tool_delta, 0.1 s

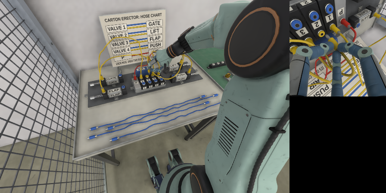R 31 396 519, -63 74 23, -66 -67 34, 9, tips 0 -17 147, 9 3 145, -9 3 145. Base. Head -17 53. Camera 553, 0 80 60, 100 0 0

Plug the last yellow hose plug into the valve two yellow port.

R483501515498497488491t500500500i491499496m510499496 B500500500
